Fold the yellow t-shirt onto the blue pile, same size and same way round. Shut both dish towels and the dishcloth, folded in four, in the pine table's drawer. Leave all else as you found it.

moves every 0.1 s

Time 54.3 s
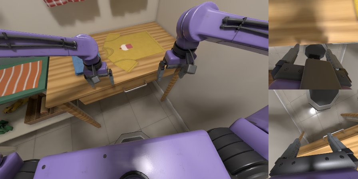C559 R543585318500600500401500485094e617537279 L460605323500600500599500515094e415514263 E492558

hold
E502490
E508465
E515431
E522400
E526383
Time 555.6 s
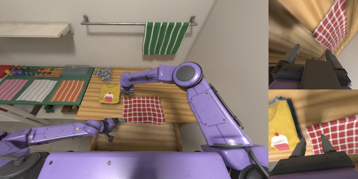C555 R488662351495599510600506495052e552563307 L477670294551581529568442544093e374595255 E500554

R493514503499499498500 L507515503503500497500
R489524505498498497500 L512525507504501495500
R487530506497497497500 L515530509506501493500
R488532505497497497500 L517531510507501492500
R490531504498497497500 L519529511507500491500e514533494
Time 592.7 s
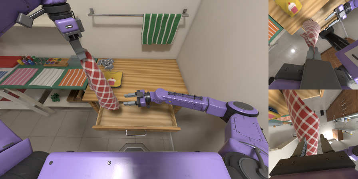C555 R487631322402522500500500400047e613596286 L449560332504600491564490424006e395537279 E500554

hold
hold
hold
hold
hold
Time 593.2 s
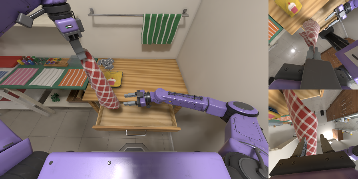C555 R487631322402522500500500400047e613596286 L449560332504599491564490424006e395537279 E500554

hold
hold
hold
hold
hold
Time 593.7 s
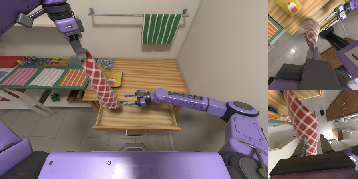C555 R487631322402522500500500400047e613596286 L449560332504600491564490424006e395537279 E500554

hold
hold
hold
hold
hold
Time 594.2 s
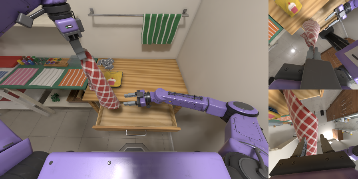C555 R487631322402522500500500400047e613596286 L449560332504600491564491424006e395537279 E500554

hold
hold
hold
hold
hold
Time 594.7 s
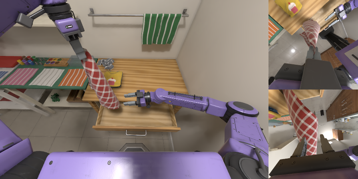C555 R487631322402522500500500400047e613596286 L449560332504600491564490424006e395537279 E500554

R500500500
hold
hold
hold
hold
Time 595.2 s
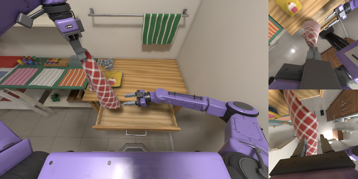C555 R487631322402522500500500400047e613596286 L449560332504600491564490424006e395537279 E500554

hold
hold
hold
hold
hold
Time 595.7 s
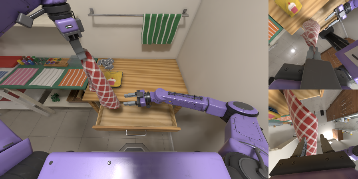C555 R487631322402522500500500400047e613596286 L449560332504600491564490424006e395537279 E500554

hold
L499499500499496500500
L499499500499492499500
L498499500499487499500
L497499499498484498500
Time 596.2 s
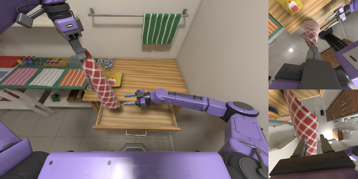C555 R487631322402522500500500400047e613596286 L449560332505599490569489429006e395537278 E500554

L497499499498481497500
L497499498498480497500
L497499499498480497500
L497498499498480497500e494502495
L498499500498480497500
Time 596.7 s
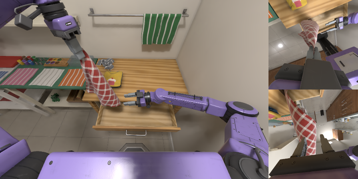C555 R487631322402522500500500400047e613596286 L448559331512599490585485450006e393536275 E500554

L498499500498480497500
L497499500498480497500
L497498500498480497500
L497499499498480497500
L497499500498480497500
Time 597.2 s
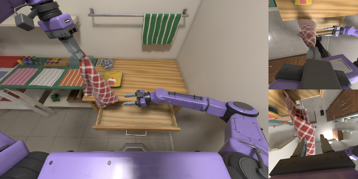C555 R487631322402522500500500400047e613597286 L447559331519598491595480476006e391536273 E500554

L497499500498480497500
L497499500498480497500
L497499500498480497500e494503494
L497499500498480498500
L497499500498480497500
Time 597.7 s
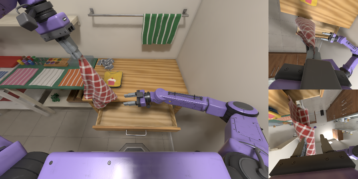C555 R487631322402522500500500400047e613596286 L445559331525597495597476505006e388537270 E500554

L497499500498480497500
L497499501498480497500
L497499501497480497500
L497499500496481496500
L497500499493482495500
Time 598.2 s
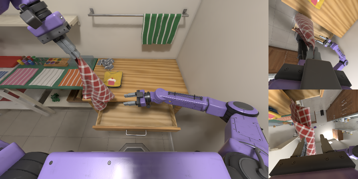C555 R487631322402522500500500400047e613596286 L444559332530595499590472532006e386537266 E500554

L498499499492483494500e496504498
L498499499490484494500
L498499499490484494500
L498499499490484494500
L498499499490484493500
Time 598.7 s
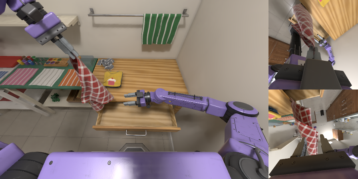C555 R487631322402522500500500400047e613597285 L443558331538592495578471556006e385538265 E500554

L498499499490483493500
L498499500490483493500
L498499500490484493500
L498499500490484493500
L498499500490484493500
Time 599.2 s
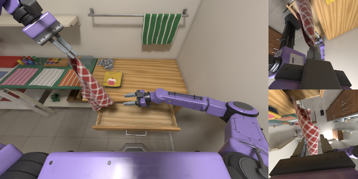C555 R487631322402522500500500400047e613597286 L442558331549587492559473576006e383539264 E500554

L498499500490484493500
L498499500490484493500
L498499499490484494500
L498499500490484494500e494508495
L498499500490483494500
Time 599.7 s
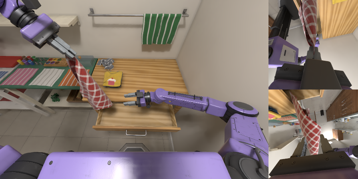C555 R487631322402522500500500400047e613597286 L442558331558581493538481590006e381541261 E500554

L498499500490483493500
L498499500490483493500
L498499500490484493500
L498499501489484493500
L498499501490484493500
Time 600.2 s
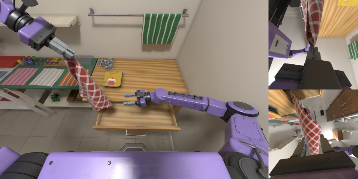C555 R487631322402522500500500400047e613596286 L441557331567574497514492599006e378545258 E500554

L498499501491487494500
L499499501494490495500
L499499500496494497500
hold
hold
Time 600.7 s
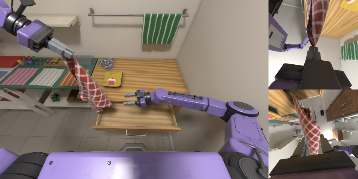C555 R487631322402522500500500400047e613596286 L440557332572570500500500600006e377547256 E500554

hold
hold
hold
hold
hold
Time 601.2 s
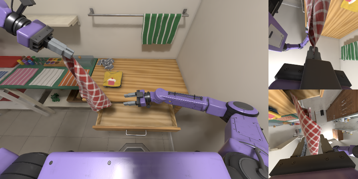C555 R487631322402522500500500400047e613596286 L440557332572570500500500600006e377547256 E500554

L500500500
hold
hold
hold
hold
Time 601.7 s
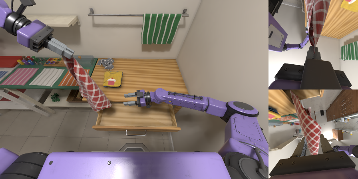C555 R487631322402522500500500400047e613596286 L440557332572570500500500600006e377547256 E500554

hold
hold
hold
hold
hold
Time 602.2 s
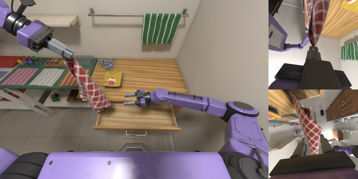C555 R487631322402522500500500400047e613596286 L440557332572569500500500600006e377547256 E500554

hold
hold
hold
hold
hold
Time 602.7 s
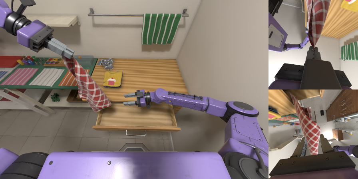C555 R487631322402522500500500400047e613596286 L440557332572570500500500600006e377547256 E500554

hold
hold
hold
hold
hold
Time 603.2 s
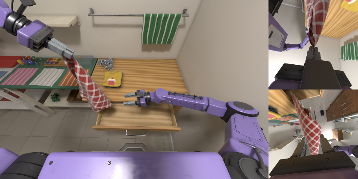C555 R487631322402522500500500400047e613596286 L440557332572570500500500600006e377547256 E500554

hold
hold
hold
L501499500
L503496498500500502500
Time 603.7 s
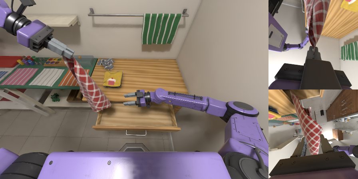C555 R487631322402522500500500400047e613596286 L440557332572570500500500600006e377547256 E500554

L507492497500500504500
L511487495500500507500
L515483493500500509500
L517480492500500511500
L518478492500500511500e514477505
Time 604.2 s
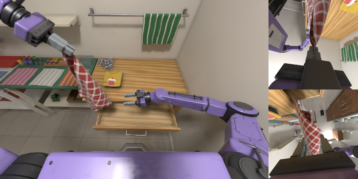C555 R487631322402522500500500400047e613596286 L444552330565576500500500600006e380541257 E500554

L518478492500500511500
L517479492500500510500
L514482494500500509500
L511486495500500507500
hold
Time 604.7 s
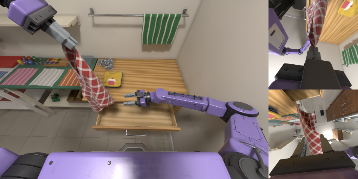C555 R487631322402522500500500400047e613597286 L451545327554584500500500600006e386532259 E500554

L503496498
hold
hold
hold
hold
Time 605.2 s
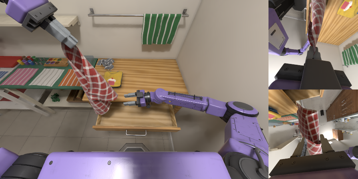C555 R487631322402522500500500400047e613597286 L451544327553585500500500600006e387531259 E500554

hold
hold
hold
hold
hold
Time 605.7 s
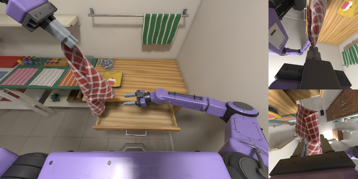C555 R487631322402522500500500400047e613597286 L451544327553585500500500600006e387531259 E500554

hold
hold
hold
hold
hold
